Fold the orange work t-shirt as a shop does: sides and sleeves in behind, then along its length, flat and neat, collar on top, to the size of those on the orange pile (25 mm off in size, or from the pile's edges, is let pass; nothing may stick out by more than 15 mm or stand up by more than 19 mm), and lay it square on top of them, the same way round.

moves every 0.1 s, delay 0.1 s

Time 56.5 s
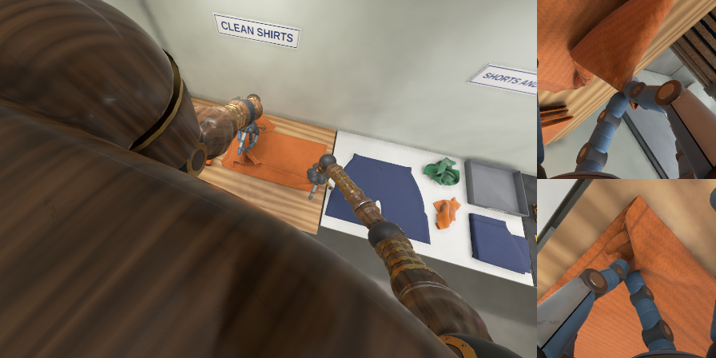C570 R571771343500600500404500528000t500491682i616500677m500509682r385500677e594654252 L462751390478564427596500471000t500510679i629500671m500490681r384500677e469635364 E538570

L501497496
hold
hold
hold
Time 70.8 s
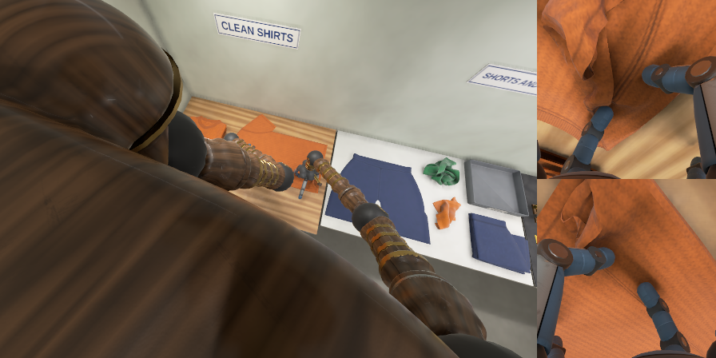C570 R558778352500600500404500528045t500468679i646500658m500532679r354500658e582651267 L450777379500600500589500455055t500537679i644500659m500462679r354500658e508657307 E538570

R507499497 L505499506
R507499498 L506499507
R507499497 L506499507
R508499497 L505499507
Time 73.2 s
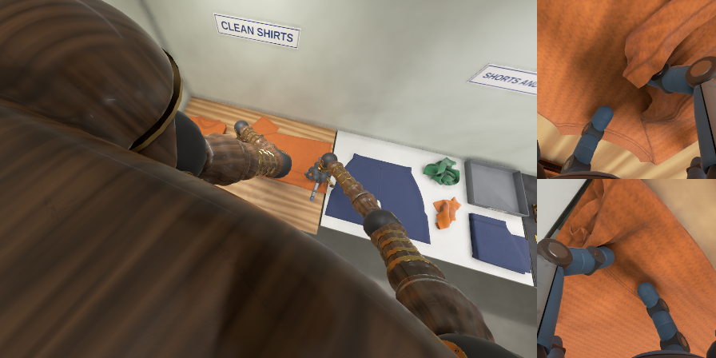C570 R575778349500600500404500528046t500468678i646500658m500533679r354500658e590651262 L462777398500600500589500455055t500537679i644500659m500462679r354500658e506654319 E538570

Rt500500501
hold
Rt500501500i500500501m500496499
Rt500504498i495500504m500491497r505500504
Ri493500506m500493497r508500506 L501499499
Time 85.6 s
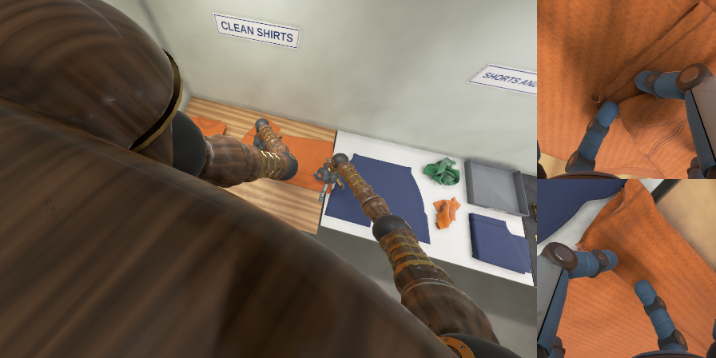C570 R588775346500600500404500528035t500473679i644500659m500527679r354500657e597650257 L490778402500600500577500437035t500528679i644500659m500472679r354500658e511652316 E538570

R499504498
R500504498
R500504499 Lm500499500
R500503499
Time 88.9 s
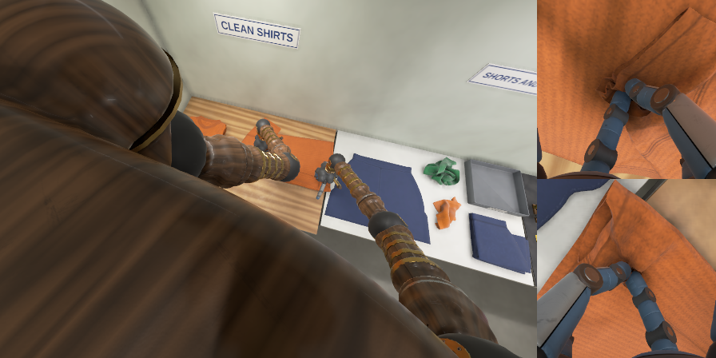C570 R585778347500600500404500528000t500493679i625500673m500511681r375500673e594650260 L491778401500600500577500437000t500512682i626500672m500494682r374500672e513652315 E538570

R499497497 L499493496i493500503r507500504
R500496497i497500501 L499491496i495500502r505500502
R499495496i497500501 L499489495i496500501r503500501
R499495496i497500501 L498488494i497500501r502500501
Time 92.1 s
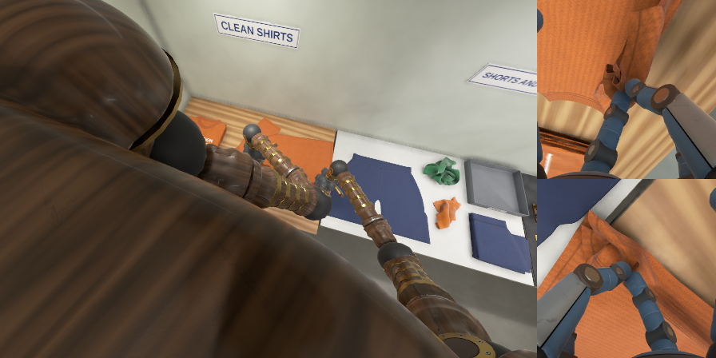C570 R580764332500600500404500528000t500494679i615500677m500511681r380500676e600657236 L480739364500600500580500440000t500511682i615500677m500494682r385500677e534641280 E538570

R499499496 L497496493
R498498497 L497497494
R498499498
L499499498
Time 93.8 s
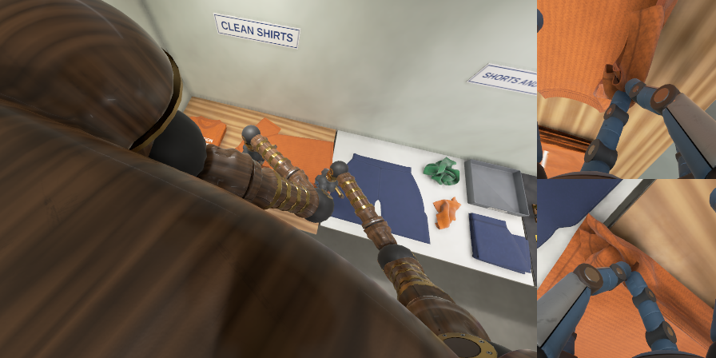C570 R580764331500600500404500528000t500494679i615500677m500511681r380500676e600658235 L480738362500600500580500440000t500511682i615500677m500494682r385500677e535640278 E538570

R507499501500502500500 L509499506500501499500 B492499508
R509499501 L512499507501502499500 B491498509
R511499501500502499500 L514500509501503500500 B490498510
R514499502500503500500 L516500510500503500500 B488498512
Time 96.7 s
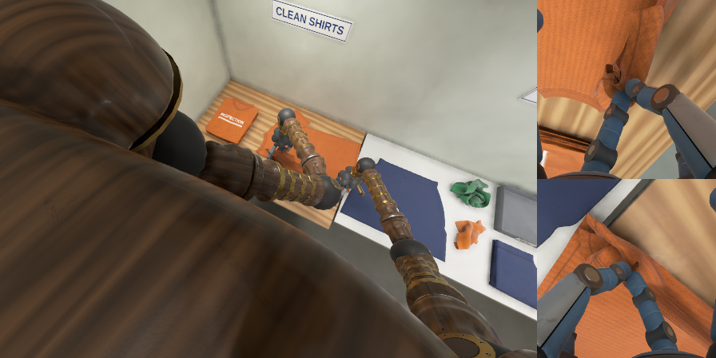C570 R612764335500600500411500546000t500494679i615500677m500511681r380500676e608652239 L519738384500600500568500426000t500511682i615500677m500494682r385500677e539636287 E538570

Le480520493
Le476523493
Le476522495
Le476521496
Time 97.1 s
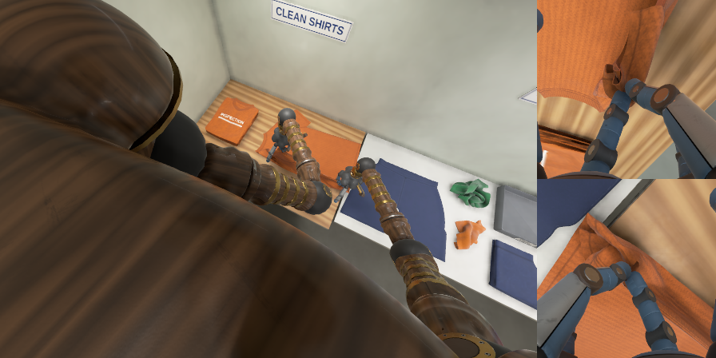C570 R612764335500600500411500546000t500494679i615500677m500511681r380500676e608652239 L519738384500600500568500426000t500511682i615500677m500494682r385500677e532642283 E538570

Le475520497
Le474519499
Le474518500
Le474518501
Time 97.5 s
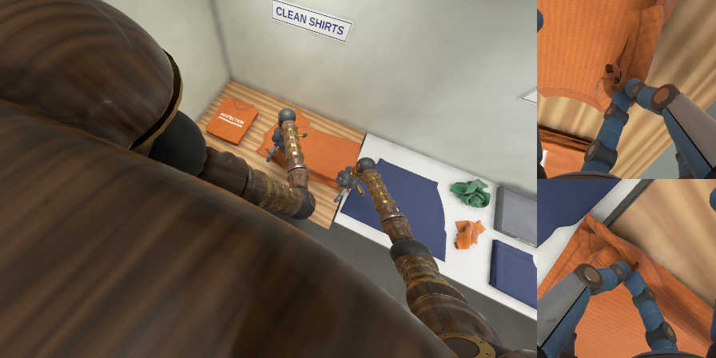C570 R612764335500600500411500546000t500494679i615500677m500511681r380500676e608652239 L519738384500600500568501427000t500511682i615500677m500494682r385500677e521651281 E538570

Le473517502
Le473516503
Le473514505
L499499500e472513506
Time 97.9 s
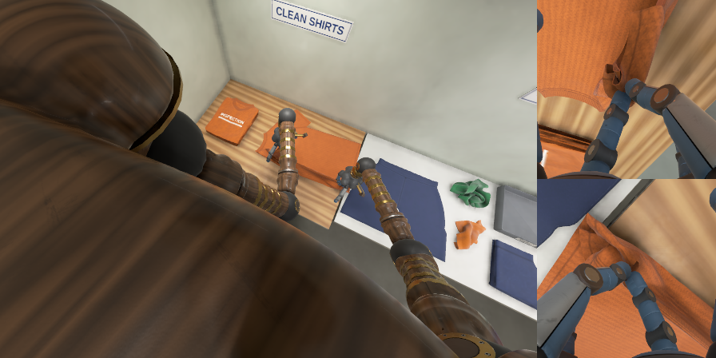C570 R612764335500600500411500546000t500494679i615500677m500511681r380500676e608652239 L519738384500600500568501427000t500511682i615500677m500494682r385500677e509659280 E538570

Le472512507
Le473511508
Le474510508
Le474509509
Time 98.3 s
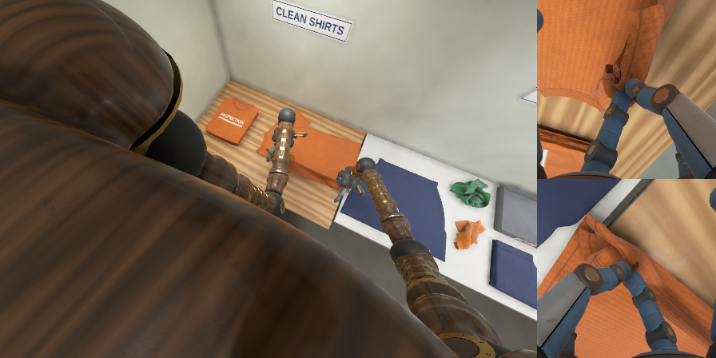C570 R612764335500600500411500546000t500494679i615500677m500511681r380500676e608652239 L519738384500600500568501427000t500511682i615500677m500494682r385500677e497665282 E538570

Le475508510
Le477507510
Le479505510
Le481504510
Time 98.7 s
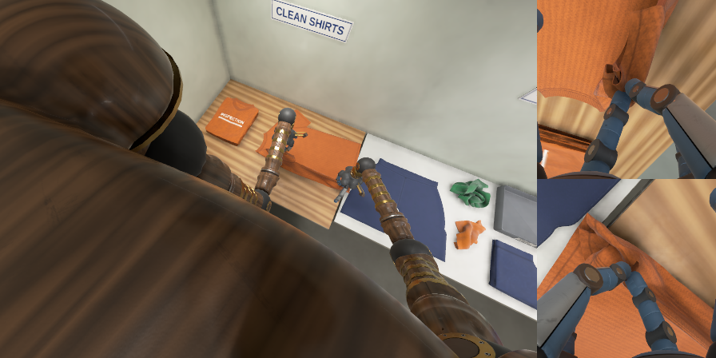C570 R612764335500600500411500546000t500494679i615500677m500511681r380500676e608652239 L519738385500600500568501426000t500511682i615500677m500494682r385500677e485668286 E538570

Le483503509
R499499498 L498500497
R498499496 L496499495e486502504
R497500495 L496499493e482502504
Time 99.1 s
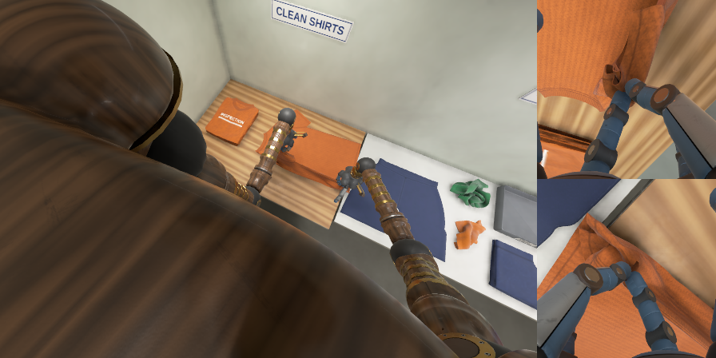C570 R612764335500600500411500546000t500494679i615500677m500511681r380500676e608652238 L519738384500600500568500427000t500511682i615500677m500494682r385500677e475670289 E538570

R497500495 L495500492e482502503
R498500495 L495500491500499499500
R498500494 L494500492
R497501494 L494499492
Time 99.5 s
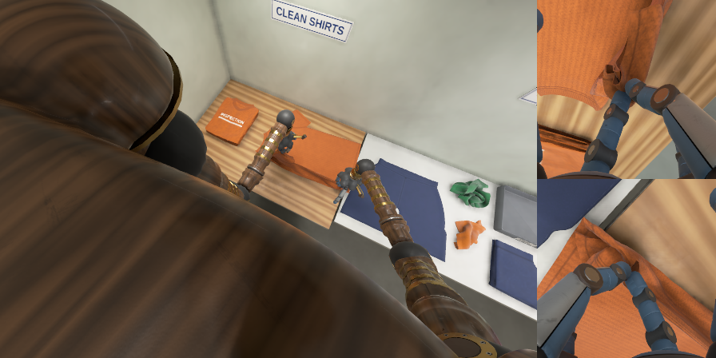C570 R611764333500600500411500546000t500494679i615500677m500511681r380500676e608653237 L518738382500600501568501427000t500511682i615500677m500494682r385500677e463671292 E538570

R496501494 L493499490
R496501493 L493499489e473498510
R496501492 L493500490500499500500e477498508
R496501492 L493500489e481498505
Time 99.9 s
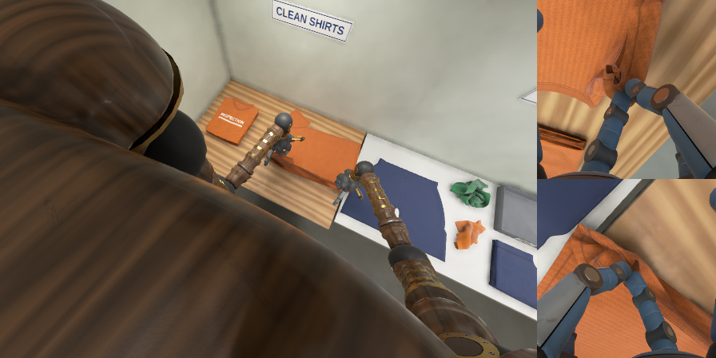C570 R610765331500600500411500546000t500494679i615500677m500511681r380500676e607654234 L515738378500600501568501427000t500511682i615500677m500494682r385500677e449671296 E538570

R496501492 L493500488e482497503
R496502491 L493500488499499499500e483497502
R495503491 L492501487
R494503492 L492502486
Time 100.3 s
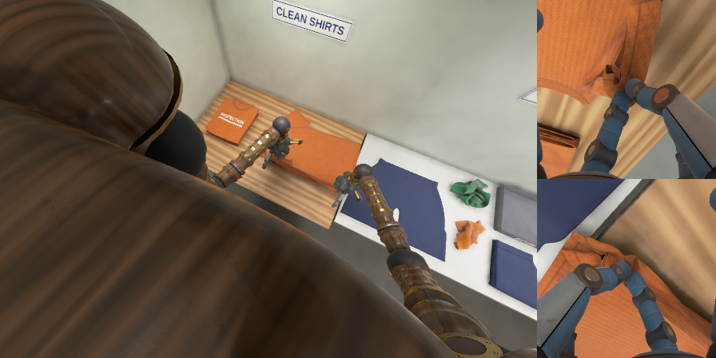C570 R608766327500600500411500546000t500494679i615500677m500511681r380500676e606656230 L512738373500600501570500428000t500511682i615500677m500494682r385500677e439669299 E538570

R494502492 L492502487500499500500
R493503491 L492503487
R494503491 L492503486
R493503492 L492504486499499500500
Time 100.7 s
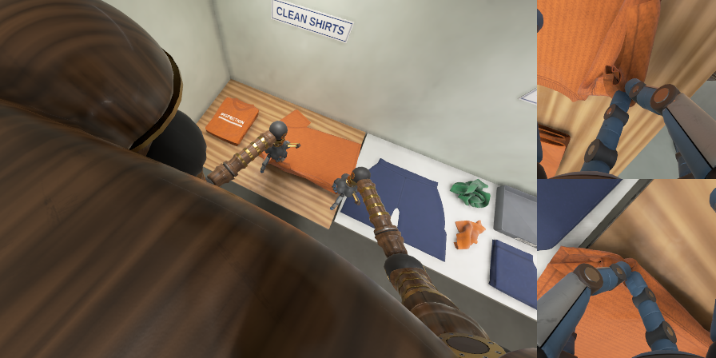C570 R606767324500600500411500546000t500494679i615500677m500511681r380500676e604658227 L509740368500600501570501429000t500511682i615500677m500494682r385500677e430668298 E538570

R492504492 L492505486e487496500
R491504491 L493507486e486496501
R492503491 L492507486500499500500e488496499
R492503491 L492508486e489496497
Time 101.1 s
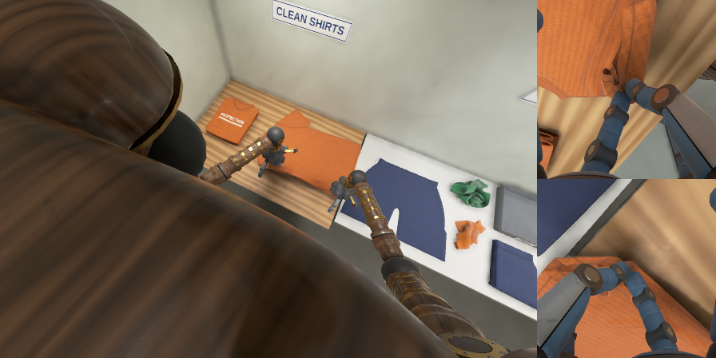C570 R603769321500600500411500546000t500494679i615500677m500511681r380500676e602659224 L506742362500600500571500430000t500511682i615500677m500494682r385500677e423666298 E538570

R491502491 L492508485500499500500e489496497
R490502491 L492509485499499500500e489497498
R490501491 L491509486499499500500
R490500492 L490510486
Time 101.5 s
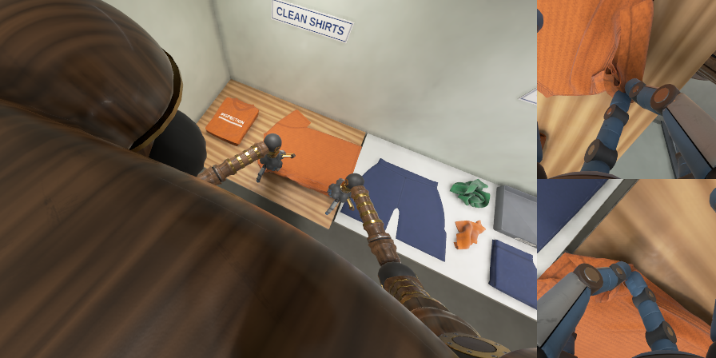C570 R599771318500600500411500546000t500494679i615500677m500511681r380500676e600661221 L503746356500600500572500431000t500511682i615500677m500494682r385500677e417664297 E538570

R490500492 L490510486500499499500
R489500491 L489509487
R489499491 L490508487500499500500
R489499491 L489508487e490495498
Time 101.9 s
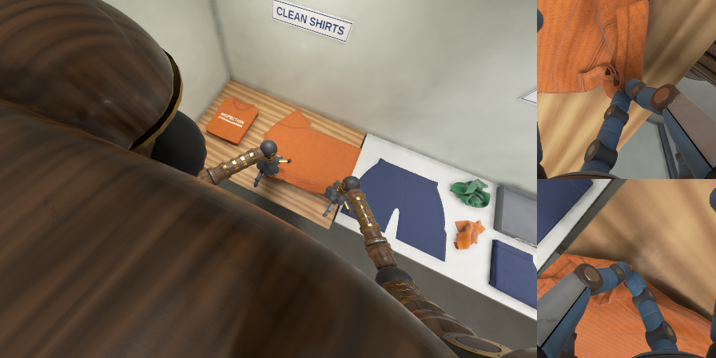C570 R595771314500600500411500546000t500494679i615500677m500511681r380500676e598662217 L498751351500600500573500432000t500511682i615500677m500494682r385500677e412661295 E538570

R490499491 L488508488500499500500e488494498
R490499491 L487508488e488494497
R489499491 L486507488499499500500e488495496
R489499491 L486505488499498500500e488494496
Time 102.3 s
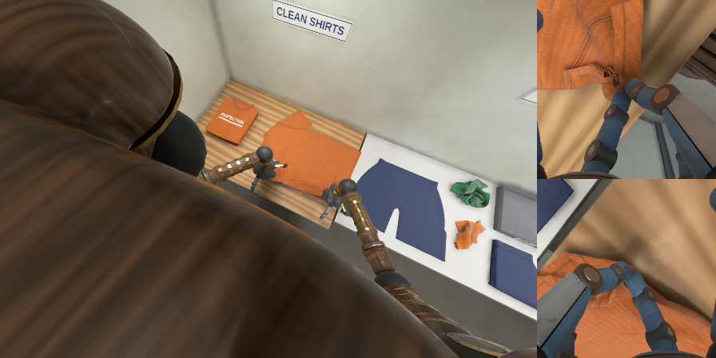C570 R590771311500600500411500546000t500494679i615500677m500511681r380500676e596663213 L493755346500600500574500433000t500511682i615500677m500494682r385500677e406659293 E538570

R490499490 L485505488
R491499490 L486504488500499500500
R491499490 L486504489
R491499491 L486503489500499500500
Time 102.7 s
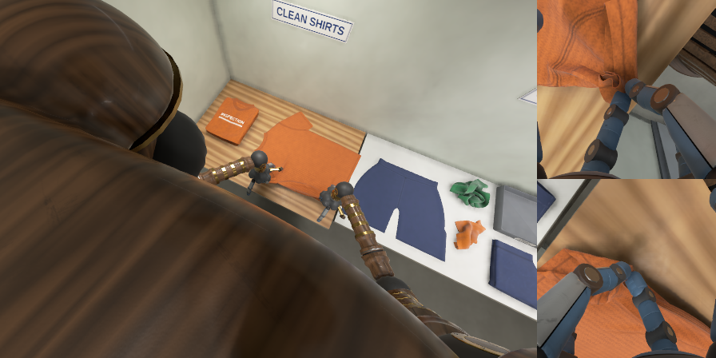C570 R586770307500600500411500546000t500494679i615500677m500511681r380500676e596663210 L487758341500600500576500435000t500511682i615500677m500494682r385500677e401656291 E538570

R492499491 L486503488
R492499491 L486502488500499500500e488492497
R492500491 L486502489e488492498
R491500491 L487502489e489493496
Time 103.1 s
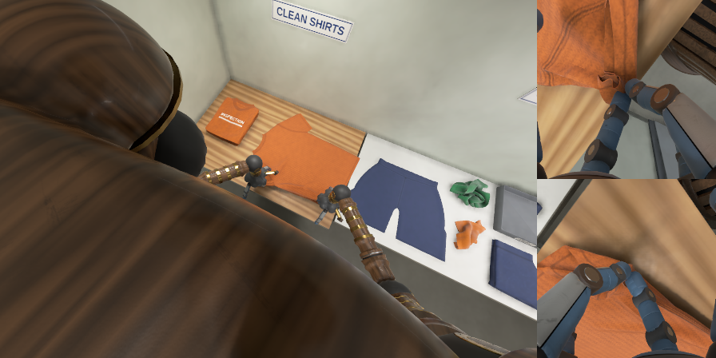C570 R582770304500600500411500546000t500494679i615500677m500511681r380500676e596663207 L481759336500600500577500436000t500511682i615500677m500494682r385500677e395653289 E538570

R492499491 L488501489500499500500e490494494
R493499491 L489500488e491494494
R493500492 L489500488500499500500e492494494
R494500492 L489501489e492494495
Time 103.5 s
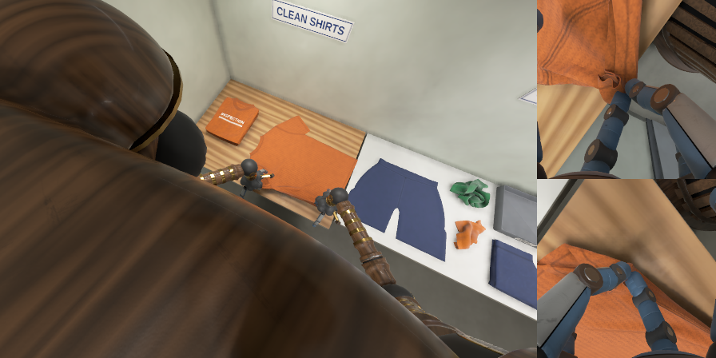C570 R578770300500600500411500546000t500494679i615500677m500511681r380500676e597663205 L476760332500600500577500437000t500511682i615500677m500494682r385500677e391650286 E538570

R493500492 L491501489e493494495
R494499492 L491500490499499500500e493494495
R494499493 L491499489e493494495
R495500493 L492499490e493495495
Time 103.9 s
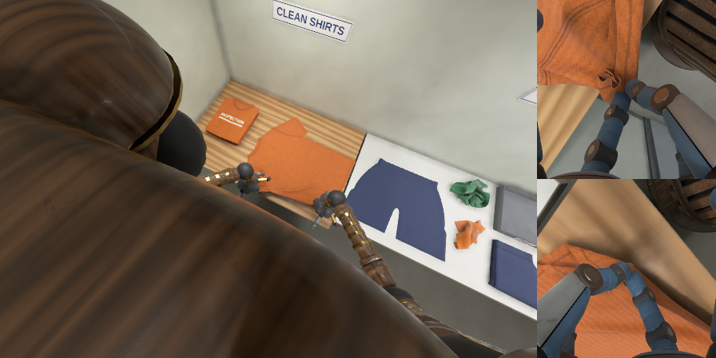C570 R575770297500600500411500546000t500494679i615500677m500511681r380500676e598662203 L471760328500600500578500438000t500511682i615500677m500494682r385500677e387647284 E538570

R494500493 L492500491e494495495
R495500494 L492500491500499500500e494495496
R495500494 L493500491e495495496
R496499494 L494500492e495496496
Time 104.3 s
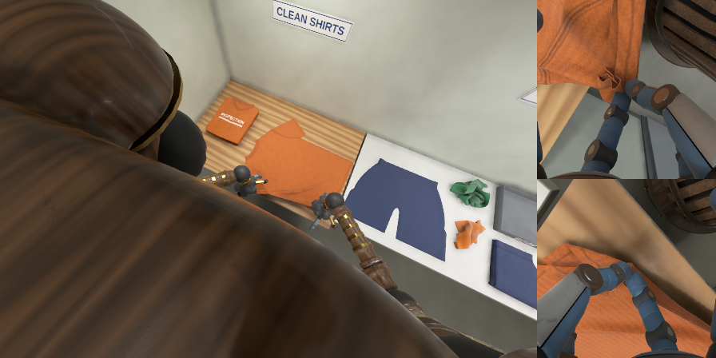C570 R573770295500600500411500546000t500494679i615500677m500511681r380500676e598662201 L468760324500600500579500438000t500511682i615500677m500494682r385500677e384644282 E538570

R497499495 L494499493e496496496
R497500495 L494499493e496496496
R497500495 L495500493500499500500e496496497
R497500496 L496500494
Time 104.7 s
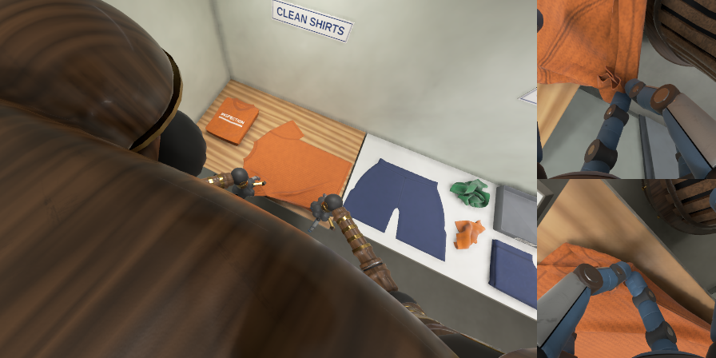C570 R571771293500600500411500546000t500494679i615500677m500511681r380500676e599662200 L465760321500600500579500439000t500511682i615500677m500494682r385500677e382643280 E538570

R497499496 L496499495
L497499496
hold
R500500499
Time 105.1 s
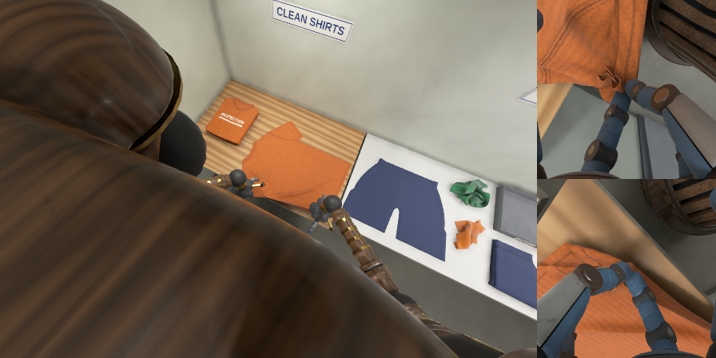C570 R570770292500600500411500546000t500494679i615500677m500511681r380500676e599662199 L464761319500600500579500439000t500511682i615500677m500494682r385500677e381641279 E538570

hold
hold
R500499499 L501498500
R501499499 L502497501
R502499499 L502497501
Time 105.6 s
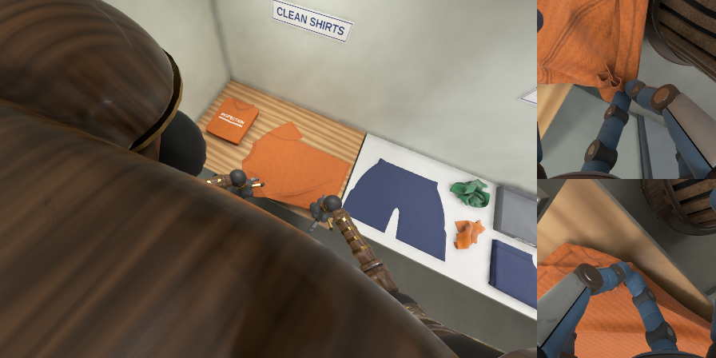C570 R570770292500600500411500546000t500494679i615500677m500511681r380500676e599662200 L464760319500600499579499439000t500511682i615500677m500494682r385500677e381642279 E538570

R502499500 L502496502501501500500
R502498500 L503496502
L503496502
R502499499 L503496502
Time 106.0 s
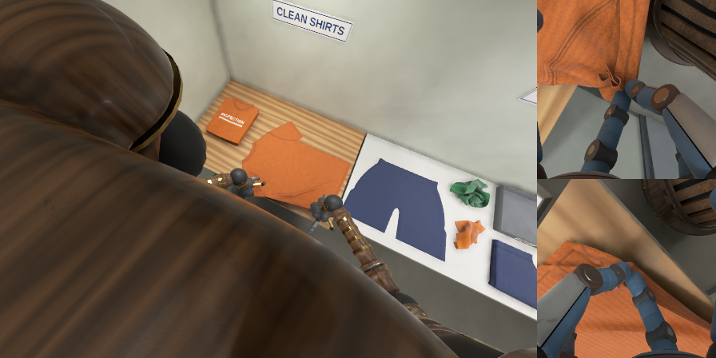C570 R571770292500600500411500546000t500494679i615500677m500511681r380500676e599662200 L465759321500600500579500439000t500511682i615500677m500494682r385500677e382642279 E538570

R502498500 L503495502500501500500
R503498500 L504495503
R503498500 L504495503500501500500
R503498500 L504494503e501501507
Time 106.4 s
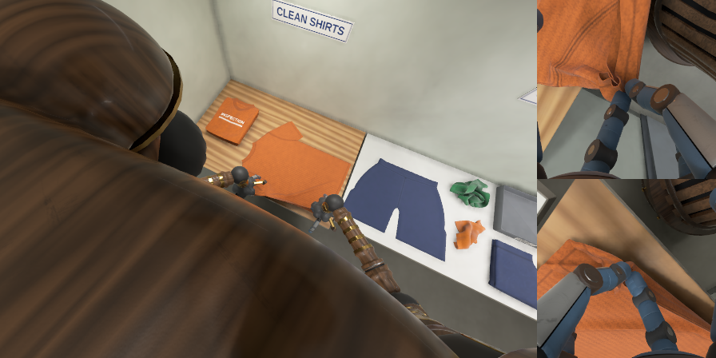C570 R573770293500600500411500546000t500494679i615500677m500511681r380500676e600661200 L467757322500600500578500438000t500511682i615500677m500494682r385500677e382642280 E538570

R502498500 L505494504500501500500
R502498501 L504494504
R503498501 L504494504500501500500
R503498500 L505494504
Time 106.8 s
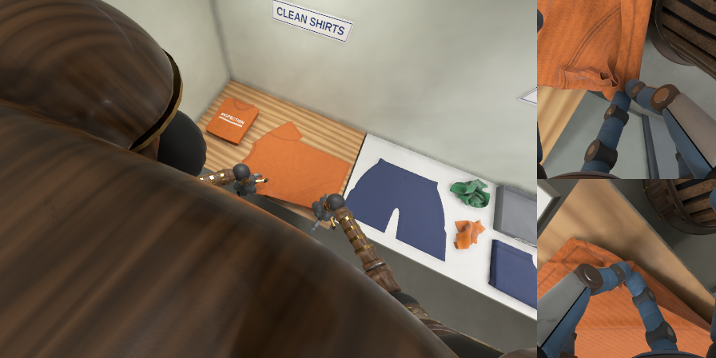C570 R574769293500600500411500546000t500494679i615500677m500511681r380500676e600661200 L468754324500600500577500437000t500511682i615500677m500494682r385500677e383643282 E538570

R503498500 L505494504500501500500
R503498501 L505493505
R503498501 L506493506500501500500
R503498501 L506493506
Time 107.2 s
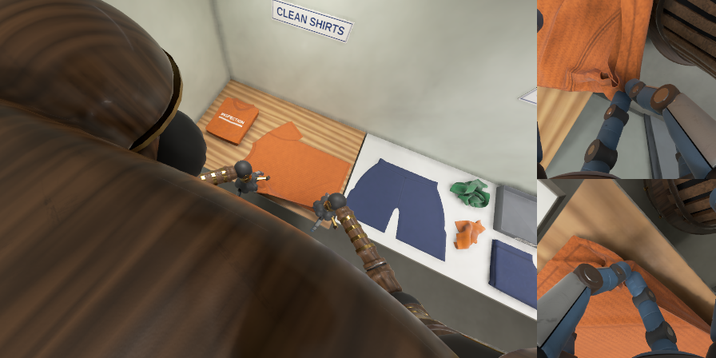C570 R575768294500600500411500546000t500494679i615500677m500511681r380500676e601661200 L471752327500600500577500436000t500511682i615500677m500494682r385500677e384644283 E538570

R504498501e498501499 L506493506501501500500e503502507
R503497501 L506493506501501500500
R503497501 L506494507500501500500
R503498502 L505494507500502500500
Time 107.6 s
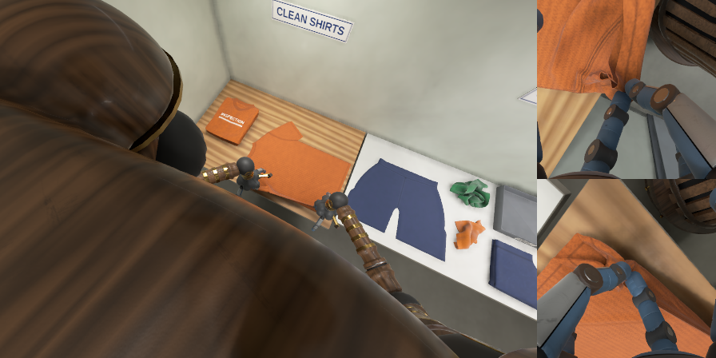C570 R576767295500600500411500546000t500494679i615500677m500511681r380500676e600661200 L474749330500600500576500435000t500511682i615500677m500494682r385500677e385645286 E538570

R503498502 L505493507
R503498503 L506493508500501500500
R503497503 L507494508500501500500
R502497503 L507494509500501500500e505504509
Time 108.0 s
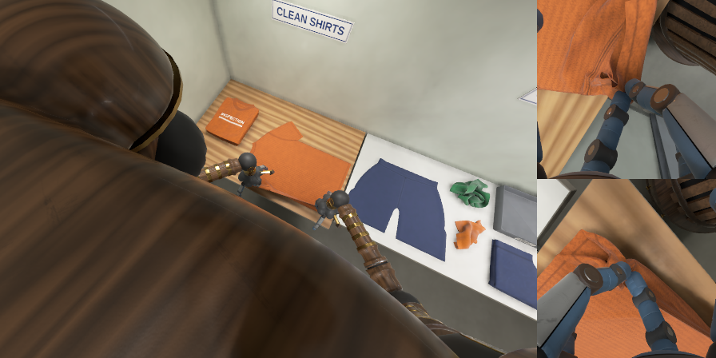C570 R578766296500600500411500546000t500494679i615500677m500511681r380500676e600661201 L476746334500600500574500433000t500511682i615500677m500494682r385500677e387647288 E538570

R502498503 L506494509500502500500
R503498503 L506494509
R503498503 L507494509500501500500
R503498503 L507495510501501500500
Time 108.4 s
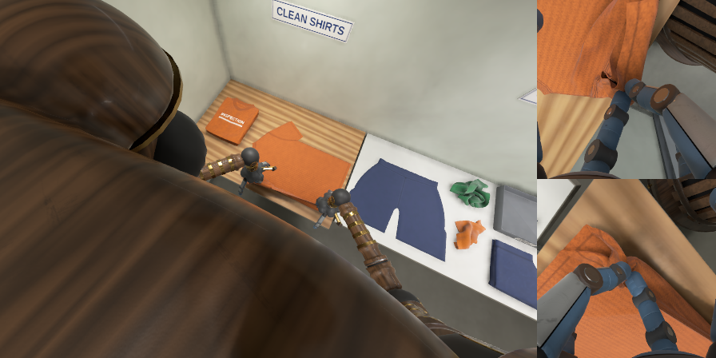C570 R579765298500600500411500546000t500494679i615500677m500511681r380500676e600661202 L479744338500600500573500431000t500511682i615500677m500494682r385500677e389648291 E538570

R502498503 L506496510501502500500
R502498504 L506496511e507504509
R502498504 L507496511500501500500e508504510
R502499504 L507496510
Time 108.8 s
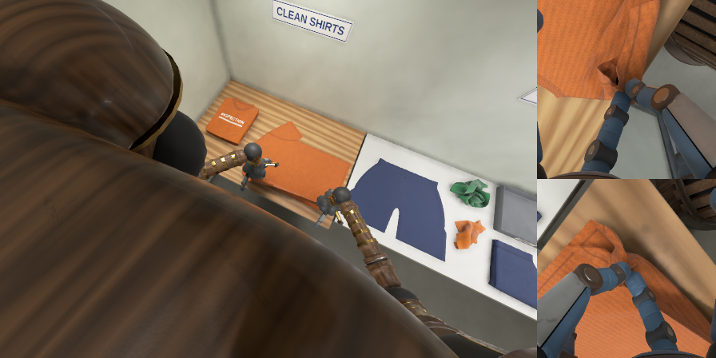C570 R580765300500600500411500546000t500494679i615500677m500511681r380500676e600662203 L482742344500600500571500430000t500511682i615500677m500494682r385500677e392651294 E538570

R502499504 L506497511500501500500
R502499504 L506498511501502500500
R502499504 L507498511501502500500
R502499504 L507498511
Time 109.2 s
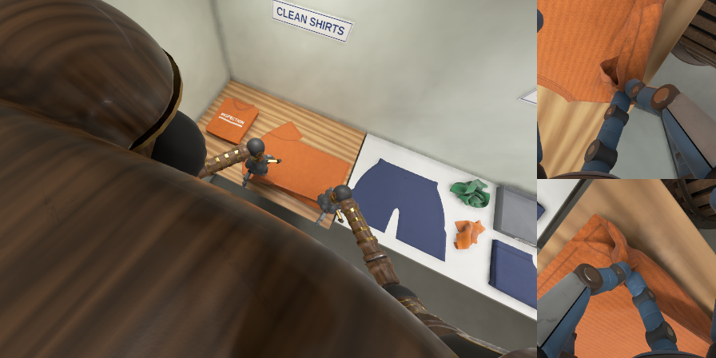C570 R581765302500600500411500546000t500494679i615500677m500511681r380500676e599662205 L485742349500600500570500428000t500511682i615500677m500494682r385500677e396653296 E538570

R502499504 L506499511500501500500e509505509
R502500504 L506500511500502500500
R503500504 L506501511
R503500503e495502503 L506501510501501500500
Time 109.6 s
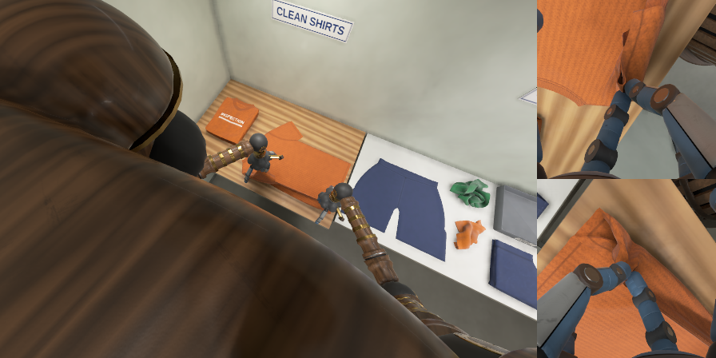C570 R582765305500600500411500546000t500494679i615500677m500511681r380500676e598662207 L488741354500600500568500427000t500511682i615500677m500494682r385500677e400655299 E538570

R502500503 L507501510501502500500
R502501503 L506502510
R502501503 L506503510500501500500
R502501504 L506503510500501500500e510504507
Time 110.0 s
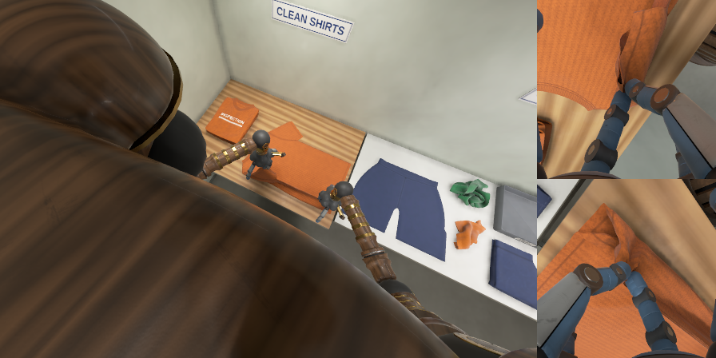C570 R583765306500600500411500546000t500494679i615500677m500511681r380500676e597663208 L491743359500600500567500426000t500511682i615500677m500494682r385500677e405657301 E538570

R503501504 L506503509e509503508
R502501503 L505503509501502500500
R502501502 L505503509
R502501503 L505504508
